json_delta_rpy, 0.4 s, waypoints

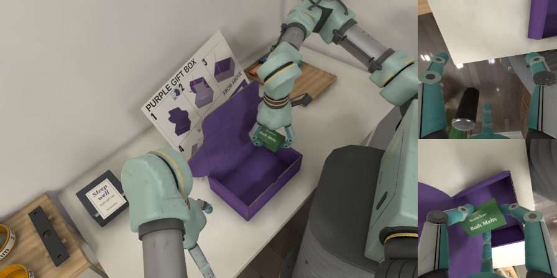R 379 -94 148, 4 -3 -100, -27 96 -4, 54, tips 0 -36 146, 30 16 146, -31 17 146. L 418 287 237, 0 0 -100, 0 -100 0, 142, tips 0 82 147, 71 -41 147, -71 -41 147. Base. Camera 225 422 798, 38 -53 -76, -89 -45 -13

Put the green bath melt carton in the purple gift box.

{"right": {"position": {"x": 16.9, "y": 24.2, "z": -22.0}, "rotation": {"roll": 0.4, "pitch": -0.9, "yaw": -6.8}, "grip": 0.28, "thumb": {"thumb_x": 0.0, "thumb_y": 8.7, "thumb_z": -2.3}, "index": {"index_x": -7.2, "index_y": -5.6, "index_z": -2.0}, "middle": {"middle_x": 8.8, "middle_y": -6.7, "middle_z": -2.9}}, "base": {"forward": 0.3, "left": -0.3, "turn_left": 0.0}}
